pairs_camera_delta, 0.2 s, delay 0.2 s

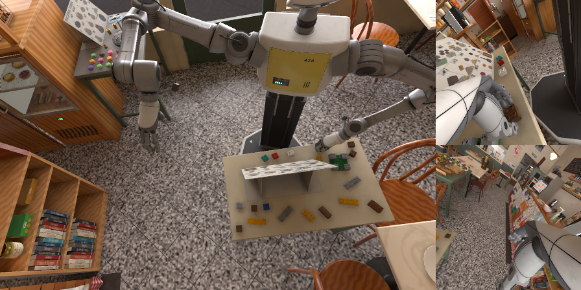R -213 -38 851, 11 46 88, -26 87 -42, 104, tips 9 -10 133, 25 112 135, 6 113 135, -11 113 131. L 615 14 1325, 11 45 88, 97 -26 2, 38, tips 14 -23 134, 26 -77 135, 7 -77 135, -11 -43 71. Base. Camera 1268, -11 -45 -88

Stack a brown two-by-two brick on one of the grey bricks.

R: position x=+0 y=+0 z=+0 middle middle_x=+0 middle_y=+0 middle_z=+0 | L: position x=+1 y=+2 z=+3 grip=-14 thumb thumb_x=+1 thumb_y=-7 thumb_z=+1 index index_x=+0 index_y=+9 index_z=+0 middle middle_x=+0 middle_y=+6 middle_z=+0 ring ring_x=+0 ring_y=+0 ring_z=+0 | base forward=+0 left=+0 turn_left=+0.0
